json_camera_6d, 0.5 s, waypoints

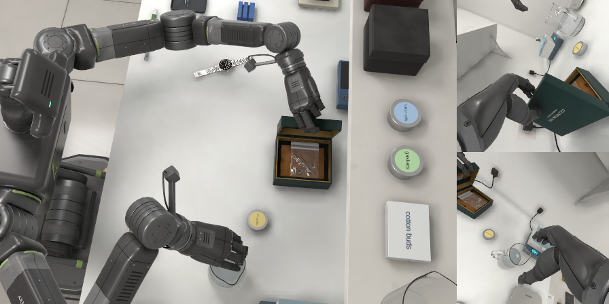R -30 194 1105, -2 39 92, 99 10 -3, 91, tips 15 -6 124, 21 100 125, 4 100 125, -12 100 122, -28 100 105. L 208 -75 1341, 51 61 61, 7 -73 68, 28, tips 15 -28 123, 24 -69 125, 6 -73 125, -10 -42 56, -22 -42 51. Camera 2124, 1 -39 -92
{"right": {"position": [-0.030, 0.194, 1.105], "rotation": [0.105, -0.916, 0.387, 0.994, 0.103, -0.026], "gripper": 0.091, "thumb": [0.015, -0.006, 0.124], "index": [0.021, 0.100, 0.125], "middle": [0.004, 0.100, 0.125], "ring": [-0.012, 0.100, 0.122], "little": [-0.028, 0.100, 0.105]}, "left": {"position": [0.208, -0.075, 1.341], "rotation": [-0.857, 0.304, 0.416, 0.070, -0.731, 0.678], "gripper": 0.028, "thumb": [0.015, -0.028, 0.123], "index": [0.024, -0.069, 0.125], "middle": [0.006, -0.073, 0.125], "ring": [-0.010, -0.042, 0.056], "little": [-0.022, -0.042, 0.051]}}

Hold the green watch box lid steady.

{"right": {"position": [-0.030, 0.194, 1.105], "rotation": [0.105, -0.916, 0.387, 0.994, 0.103, -0.026], "gripper": 0.091, "thumb": [0.015, -0.006, 0.124], "index": [0.021, 0.100, 0.125], "middle": [0.004, 0.100, 0.125], "ring": [-0.013, 0.100, 0.122], "little": [-0.028, 0.100, 0.105]}, "left": {"position": [0.212, -0.098, 1.351], "rotation": [-0.864, 0.167, 0.475, 0.232, -0.706, 0.670], "gripper": 0.010, "thumb": [0.017, -0.040, 0.120], "index": [0.023, -0.061, 0.123], "middle": [0.006, -0.066, 0.123], "ring": [-0.011, -0.043, 0.056], "little": [-0.021, -0.041, 0.051]}}
